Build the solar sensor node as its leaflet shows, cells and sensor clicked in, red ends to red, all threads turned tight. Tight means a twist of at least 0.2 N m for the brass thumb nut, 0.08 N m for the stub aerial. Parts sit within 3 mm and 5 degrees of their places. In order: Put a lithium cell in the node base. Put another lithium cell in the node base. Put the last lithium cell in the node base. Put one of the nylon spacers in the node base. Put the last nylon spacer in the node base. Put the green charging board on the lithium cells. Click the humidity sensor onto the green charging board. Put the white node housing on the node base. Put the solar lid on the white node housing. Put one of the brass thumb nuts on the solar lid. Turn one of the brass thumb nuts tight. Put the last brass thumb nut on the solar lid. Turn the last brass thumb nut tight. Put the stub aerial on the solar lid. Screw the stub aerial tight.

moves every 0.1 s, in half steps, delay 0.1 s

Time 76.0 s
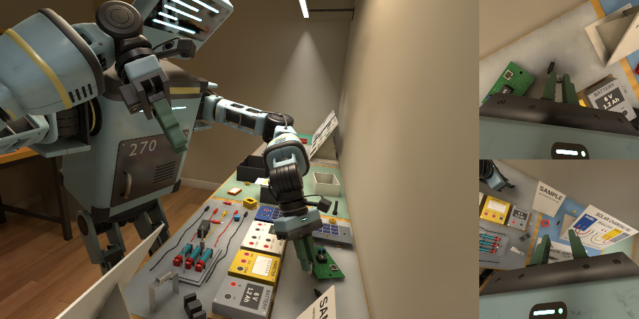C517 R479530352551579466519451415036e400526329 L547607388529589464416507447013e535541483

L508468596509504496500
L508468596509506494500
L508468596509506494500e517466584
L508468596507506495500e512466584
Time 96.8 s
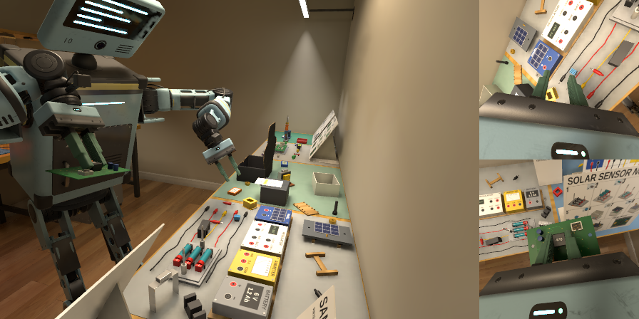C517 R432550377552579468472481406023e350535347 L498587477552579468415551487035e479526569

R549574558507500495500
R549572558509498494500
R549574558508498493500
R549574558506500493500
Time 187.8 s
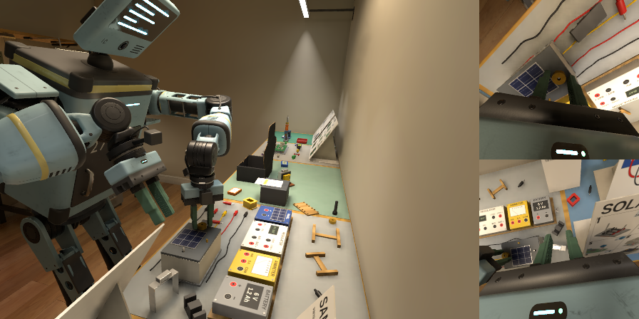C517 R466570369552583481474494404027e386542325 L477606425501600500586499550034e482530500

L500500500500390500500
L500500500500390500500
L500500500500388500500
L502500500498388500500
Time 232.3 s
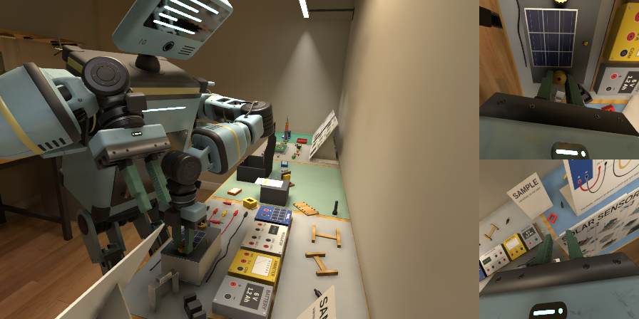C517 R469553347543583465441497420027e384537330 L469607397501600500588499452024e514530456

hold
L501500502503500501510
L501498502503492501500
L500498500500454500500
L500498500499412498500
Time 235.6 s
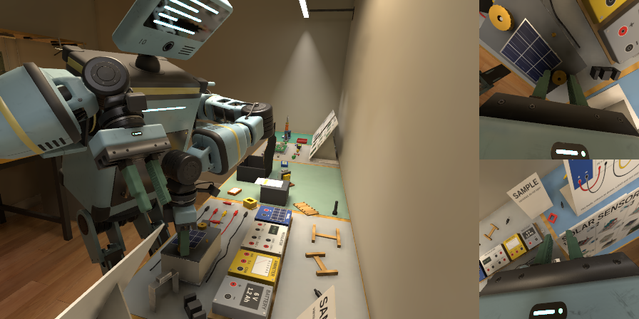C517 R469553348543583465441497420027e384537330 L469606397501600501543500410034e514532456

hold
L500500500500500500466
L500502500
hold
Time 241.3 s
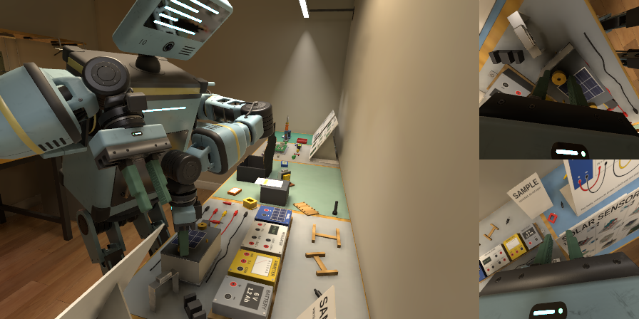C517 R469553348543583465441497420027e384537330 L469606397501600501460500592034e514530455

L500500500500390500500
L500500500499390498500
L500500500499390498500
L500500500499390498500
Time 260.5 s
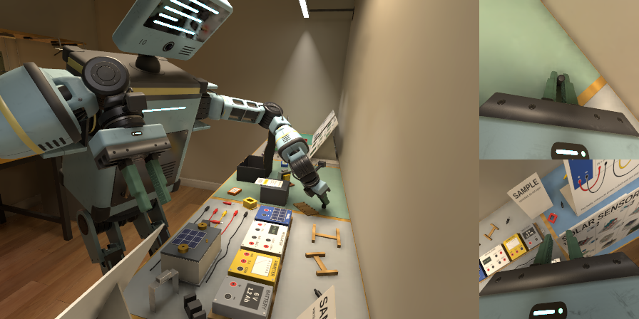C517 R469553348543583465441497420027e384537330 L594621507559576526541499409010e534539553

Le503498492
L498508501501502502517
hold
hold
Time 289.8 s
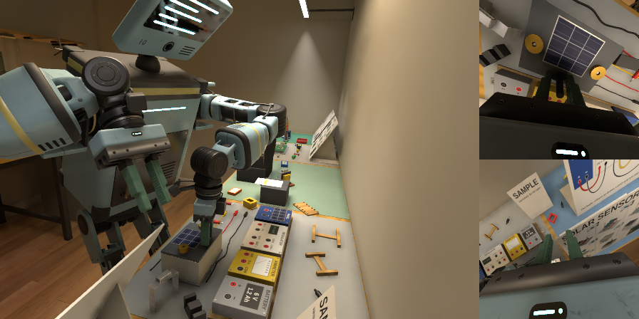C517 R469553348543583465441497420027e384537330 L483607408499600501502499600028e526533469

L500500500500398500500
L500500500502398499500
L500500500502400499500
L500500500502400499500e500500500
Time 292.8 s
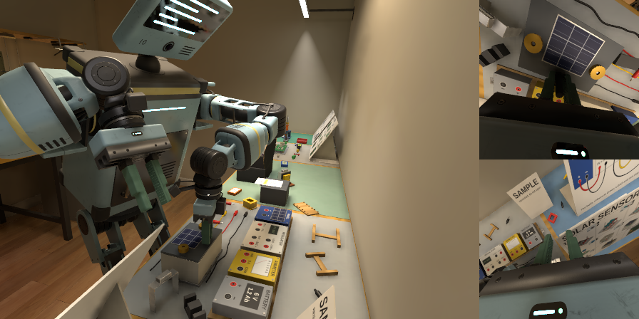C517 R469553348543583465441497420027e384537330 L483607408499600501520499598017e526533469

L499506498496602501500e499494498
L499506498498602501500
L499506498498596501500
L499506498498562501500
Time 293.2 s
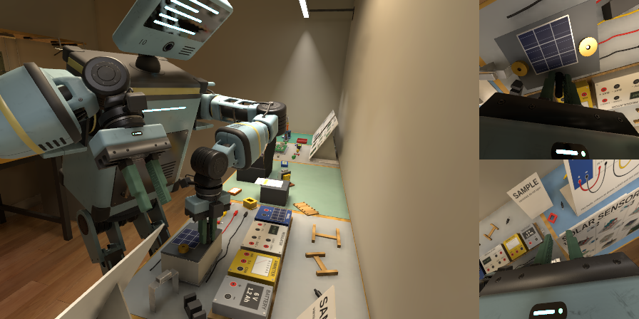C517 R469553348543583465441497420027e384537330 L483607408499600500581500559017e526531469

L499504498498526501500
L497504499
hold
hold
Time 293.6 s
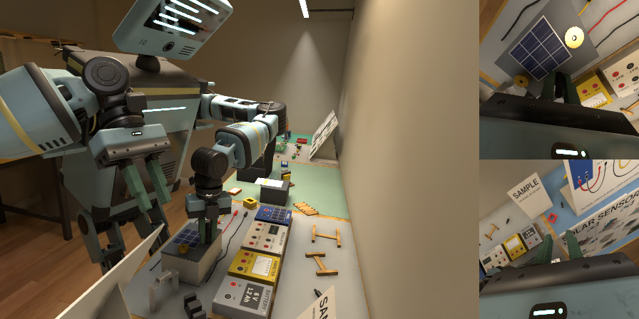C517 R469553348543583465441497420027e384537330 L483607408499600500593501536017e526531469

L497502499
L497500499501504502510
L497500499501504502506
L499500498500502500500
hold
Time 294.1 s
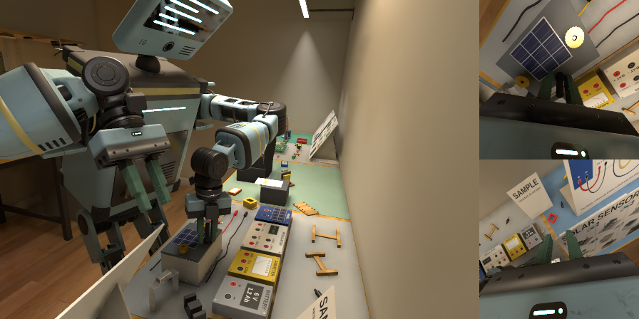C517 R469553348543583465441497420027e384537330 L483607408499600501594501535023e526531469

hold
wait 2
L500484500
L500466500
L500454500
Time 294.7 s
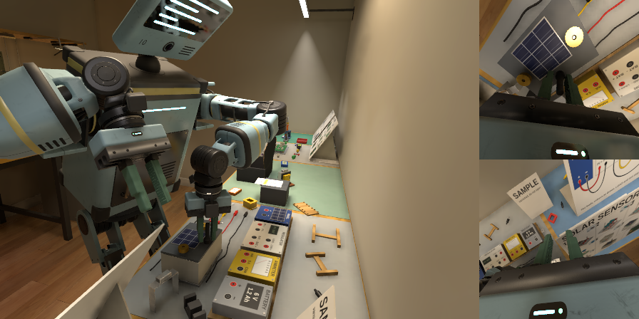C517 R469553348543583465441497420027e384537330 L483605408499600500594501535023e526531469

L499450503
L500436504497500499500
L498424512493500498500
L493422531484500498500
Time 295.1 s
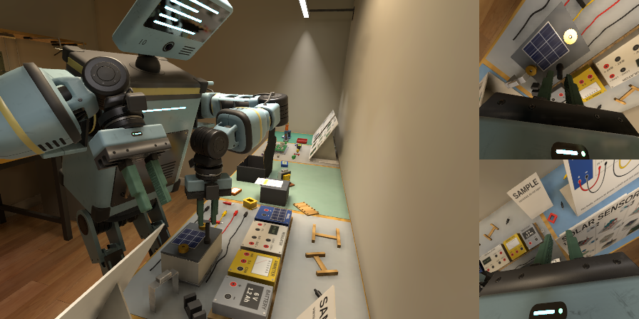C517 R469553347543583465441497420027e384537330 L483592409499600499594501535023e527524470

L489428549476500494500e531446561
L490434556474500493500e528448564
L489442549474500495500e521460558
L491458536481500497500
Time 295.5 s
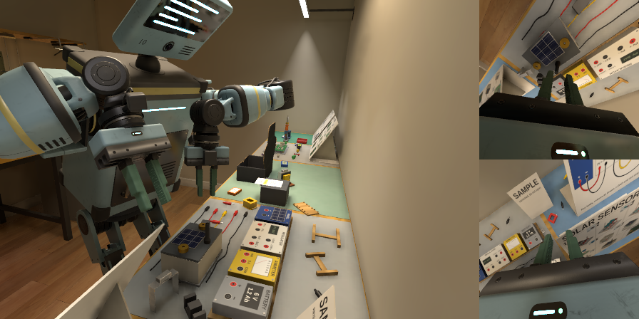C517 R469553348543583465441497420027e384537330 L480577419503598481594504534023e533513481

L494472524488500498500
L498486512
hold
L500500500500500500500
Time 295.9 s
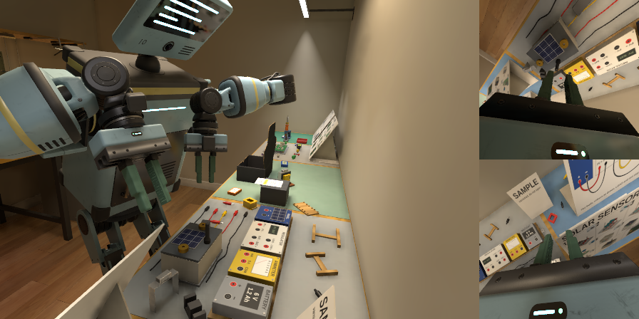C517 R469553348543583465441497420027e384537330 L479571423504596473594505534023e535509488

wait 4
L500502500
hold
hold
hold
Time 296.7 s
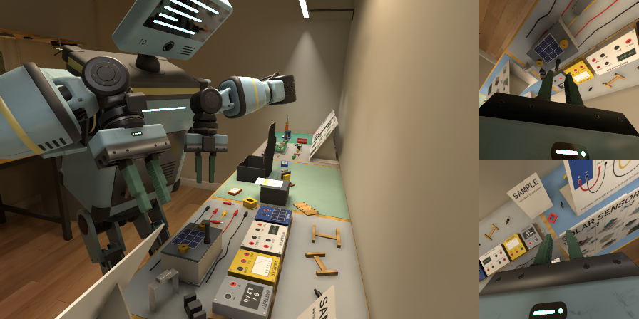C517 R469553348543583465441497420027e384537330 L479571423504596473594505534023e535509488

hold
hold
hold
hold
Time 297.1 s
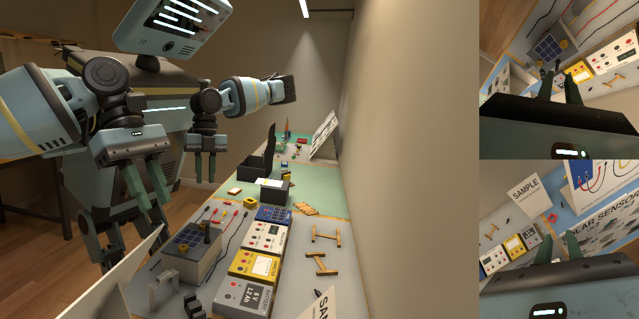C517 R469553348543583465441497420027e384537330 L479571423504596473594505534023e535509488

hold
hold
hold
hold
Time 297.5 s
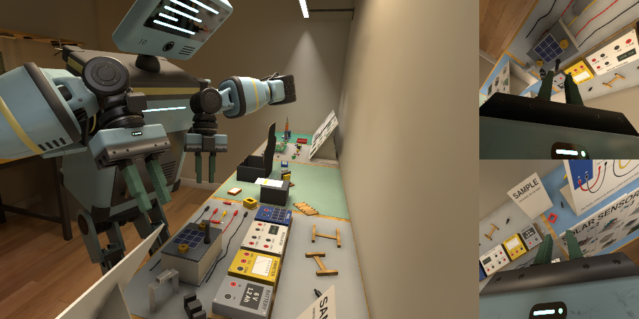C517 R469553348543583465441497420027e384537330 L479571423504596473594505534023e535509488

done
